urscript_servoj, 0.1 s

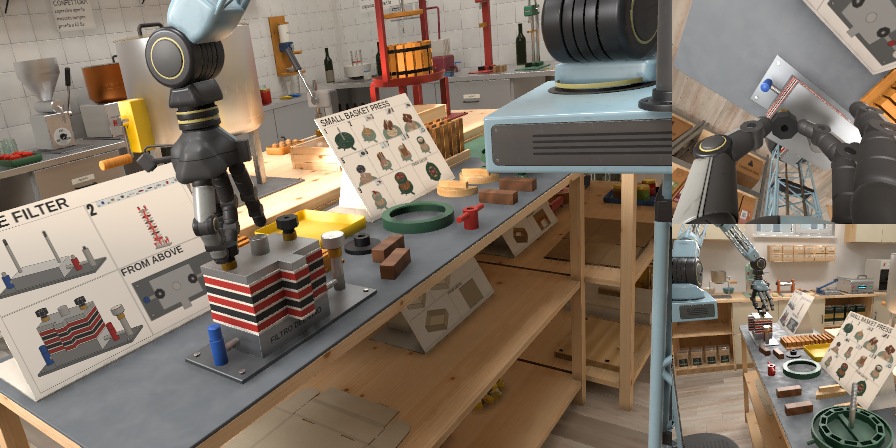R joints -71 42 -39 110 39 42 74, 527 410 190, 0 0 -100, 43 -90 0, 31, tips 0 -27 176, 30 94 176, 0 27 178, -30 107 171. Torso joints 659. Base. Camera -110 1036 472, 54 -79 -30, -84 -52 -13
servoj([-1.2356, 0.7336, -0.6753, 1.9168, 0.6731, 0.7368, 1.2862])
rq_move(203)
set_thumb([0.000, -0.027, 0.176])
set_index([0.030, 0.094, 0.176])
set_middle([0.000, 0.027, 0.178])
set_ring([-0.030, 0.107, 0.171])
set_torso([0.659])
set_base([0.000, 0.000, 0.0000])

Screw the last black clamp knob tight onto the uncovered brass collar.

servoj([-1.2280, 0.7327, -0.6678, 1.9124, 0.6651, 0.7366, 1.2615])
rq_move(201)
set_thumb([0.000, -0.028, 0.176])
set_index([0.030, 0.094, 0.177])
set_ring([-0.030, 0.108, 0.170])
set_base([0.000, 0.000, 0.0003])
